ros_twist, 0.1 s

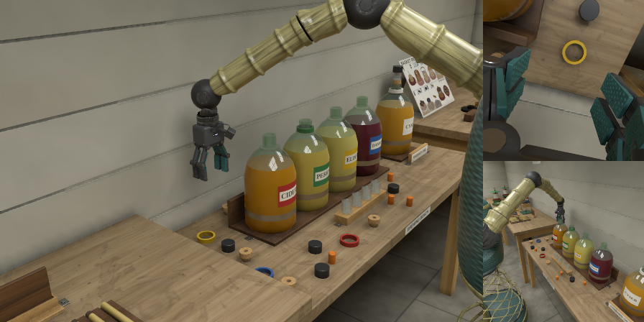R 874 94 224, 0 0 -100, 11 99 0, 76. Base. Camera 6 1119 770, 55 -75 -36, -81 -58 -3

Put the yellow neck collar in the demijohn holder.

twist: {linear: {x: 0.025, y: 0.071, z: -0.224}, angular: {x: 0.00, y: 0.00, z: 0.00}}
gripper: {position: 0.076}
cmd_vel: {linear: {x: 0.000, y: 0.000}, angular: {z: 0.00}}
